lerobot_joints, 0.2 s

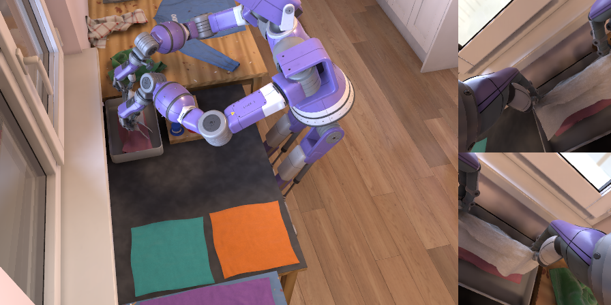R joints 71 36 -43 91 35 -77 36, 610 -199 130, -1 0 -100, 100 -1 -1, 0, tips 9 46 121, 21 53 126, 4 67 124, -13 55 122. L joints 91 13 -74 79 35 -77 63, 612 -18 131, -1 -1 -100, -100 1 1, 0, tips 17 -53 119, 23 -57 126, 4 -51 124, -13 -49 121. Torso joints 454. Base. Camera 519 1186 1392, -14 -61 -78, -97 23 -1
{"right_j1.pos": 70.9, "right_j2.pos": 35.9, "right_j3.pos": -43.1, "right_j4.pos": 91.2, "right_j5.pos": 34.6, "right_j6.pos": -76.7, "right_j7.pos": 36.1, "right_grip.pos": 0, "right_thumb_x.pos": 9.3, "right_thumb_y.pos": 45.9, "right_thumb_z.pos": 121.4, "right_index_x.pos": 21.5, "right_index_y.pos": 53.3, "right_index_z.pos": 126.2, "right_middle_x.pos": 4.0, "right_middle_y.pos": 67.3, "right_middle_z.pos": 124.1, "right_ring_x.pos": -12.8, "right_ring_y.pos": 55.0, "right_ring_z.pos": 121.7, "left_j1.pos": 90.9, "left_j2.pos": 13.5, "left_j3.pos": -74.4, "left_j4.pos": 78.7, "left_j5.pos": 34.6, "left_j6.pos": -76.9, "left_j7.pos": 62.9, "left_grip.pos": 0, "left_thumb_x.pos": 17.5, "left_thumb_y.pos": -52.9, "left_thumb_z.pos": 118.8, "left_index_x.pos": 22.6, "left_index_y.pos": -56.6, "left_index_z.pos": 125.7, "left_middle_x.pos": 4.4, "left_middle_y.pos": -50.6, "left_middle_z.pos": 124.0, "left_ring_x.pos": -12.6, "left_ring_y.pos": -48.7, "left_ring_z.pos": 121.4, "t1.pos": 454.3, "forward.pos": 0.0, "left.pos": 0.0, "turn_left.pos": 0.0}

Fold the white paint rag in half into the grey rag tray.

{"right_j1.pos": 70.3, "right_j2.pos": 38.1, "right_j3.pos": -42.2, "right_j4.pos": 97.2, "right_j5.pos": 35.0, "right_j6.pos": -80.1, "right_j7.pos": 38.1, "right_grip.pos": 0, "right_thumb_x.pos": 20.3, "right_thumb_y.pos": 80.6, "right_thumb_z.pos": 99.7, "right_index_x.pos": 18.6, "right_index_y.pos": 25.4, "right_index_z.pos": 111.2, "right_middle_x.pos": 4.2, "right_middle_y.pos": 57.5, "right_middle_z.pos": 120.4, "right_ring_x.pos": -12.8, "right_ring_y.pos": 55.8, "right_ring_z.pos": 121.7, "left_j1.pos": 92.3, "left_j2.pos": 15.5, "left_j3.pos": -75.3, "left_j4.pos": 84.9, "left_j5.pos": 35.4, "left_j6.pos": -80.6, "left_j7.pos": 65.8, "left_grip.pos": 0, "left_thumb_x.pos": 20.4, "left_thumb_y.pos": -77.0, "left_thumb_z.pos": 102.3, "left_index_x.pos": 18.8, "left_index_y.pos": -30.2, "left_index_z.pos": 112.4, "left_middle_x.pos": 5.0, "left_middle_y.pos": -40.5, "left_middle_z.pos": 118.2, "left_ring_x.pos": -12.6, "left_ring_y.pos": -48.7, "left_ring_z.pos": 121.4, "t1.pos": 453.3, "forward.pos": -0.1, "left.pos": 0.0, "turn_left.pos": 0.0}
